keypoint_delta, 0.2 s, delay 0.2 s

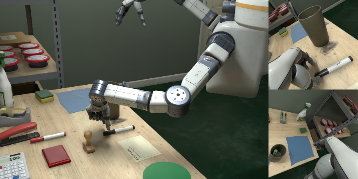R -11 225 1290, 0 100 0, -95 0 32, 96, tips 15 -12 123, 21 106 124, 4 106 125, -13 107 122, -28 104 102. L -103 575 1048, 20 98 8, 42 -1 -91, 20, tips 15 -22 124, 16 -71 125, 6 -43 74, -10 -41 66, -21 -39 59. Camera 624, 1 38 93, 100 -2 0

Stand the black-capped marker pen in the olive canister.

R500500500 L503528494496501508500500496t500495500i500503500m500500500r500500500l500499500
